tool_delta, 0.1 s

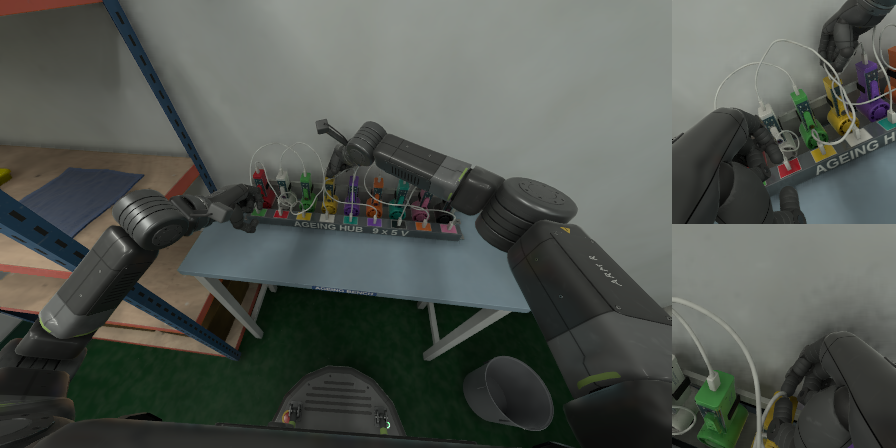R -24 417 565, -47 88 7, 12 -1 99, 0, tips 19 38 104, 19 56 106, 6 44 74, -10 40 66, -22 39 59. L -184 396 365, 34 91 22, -11 27 -96, 13, tips 18 -27 106, 18 -67 107, 7 -43 75, -10 -40 66, -21 -39 59. Base. Camera 579, 0 76 65, 100 0 0

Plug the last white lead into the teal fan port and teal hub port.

R500500495501496500504t499493503i499506501m500500500r500500500l500500501 L499498501500500500501t500500500i500500500m500500500r500500499l500500500
